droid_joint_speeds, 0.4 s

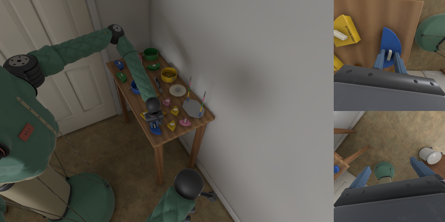R joints 81 55 -75 107 -93 98 -129, 760 -309 326, 0 0 -100, 0 -100 0, 110. L joints 84 52 -113 113 74 -65 -9, 658 252 37, 1 0 -100, -96 -26 -1, 26. Torso joints 826. Base. Camera 672 -508 1129, 5 63 -78, 100 -6 2

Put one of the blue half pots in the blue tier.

[0.00, 0.00, 0.00, 0.00, 0.00, 0.00, 0.00, 0.00, 0.00, 0.00, 0.00, 0.00, 0.01, 0.00, 0.00, 1.00, 0.000, 0.000, 0.000, 0.000]
